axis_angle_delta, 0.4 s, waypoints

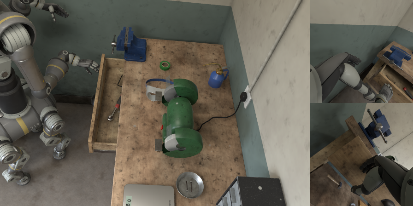R 489 -218 40, 25 -53 -81, 63 -55 55, 49, tips 12 8 104, 17 71 106, 3 68 105, -10 72 102, -24 73 92. L 455 25 310, 9 -80 -59, -95 -26 20, 81, tips 13 10 103, 18 -89 104, 3 -89 105, -11 -90 102, -24 -88 86. Camera -259 -1301 1478, 48 37 -80, 71 -70 10

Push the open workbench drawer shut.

right position: 6.6 -6.8 -0.9; rotation: -0.08 -0.95 0.31 8.5; gripper: 5.8; thumb: 0.0 0.0 0.0; index: 0.0 0.0 -0.1; middle: 0.2 1.7 0.0; ring: 0.0 -0.1 0.0; little: 0.0 0.0 0.0
left position: 0.2 -0.1 0.0
